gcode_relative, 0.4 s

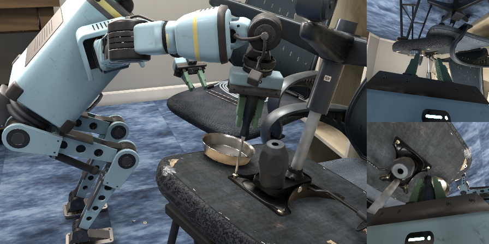R 366 -726 815, -10 2 -99, -95 30 10, 26. L 419 -227 707, 4 -87 -50, 100 5 0, 40. Camera -22 -1484 1227, 27 86 -44, 96 -29 1

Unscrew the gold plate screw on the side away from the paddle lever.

T1 G91 G1 X4.6 Y-0.8 Z-0.4 A3.4 B-4.0 C47.5 S0.0
